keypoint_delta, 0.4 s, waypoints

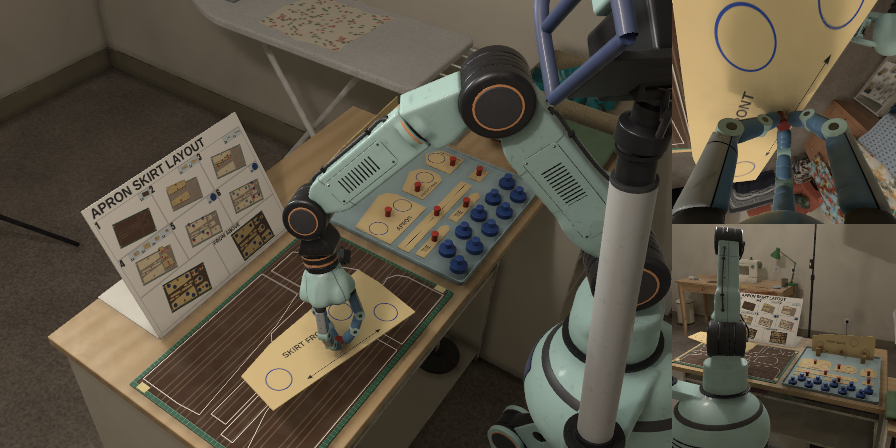R 6 982 794, 19 95 -27, 61 -33 -72, 11, tips 0 -13 146, 12 6 146, -12 7 146. Base. Camera 1126, 0 67 74, 100 0 0

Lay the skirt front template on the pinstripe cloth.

R483559457525496506518503529t500515492i483490489m519490488 B500500500
